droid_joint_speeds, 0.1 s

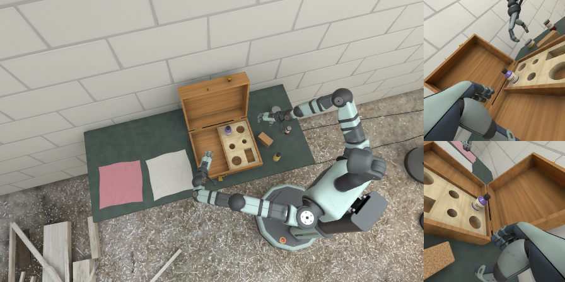R joints 130 17 19 110 4 15 -33, 552 -126 976, 8 4 -100, 91 40 9, 50, tips 13 8 105, 18 71 105, 3 71 105, -10 71 102. L joints 97 32 0 42 -70 -27 -41, 618 279 974, 20 -35 -92, -47 79 -40, 81, tips 13 10 103, 18 -89 104, 3 -89 105, -11 -90 102. Torso joints 783. Base. Camera 276 567 2484, 26 -24 -94, -70 -71 -1

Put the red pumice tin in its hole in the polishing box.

[0.20, 0.53, -0.47, 0.60, -0.39, 0.22, -0.74, 0.38, 0.000, 0.000, 0.000, 0.000, 0.000, 0.000, 0.000, 0.000, 0.000, 0.000, 0.000, 0.000, 0.01, 0.00, -0.01, 0.01, 0.00, 0.01, 0.00, 0.00, 0.000, 0.000, 0.000, 0.000, 0.000, 0.000, 0.000, 0.000, 0.000, 0.000, 0.000, 0.000, 0.000, 0.000, 0.000, 0.00]
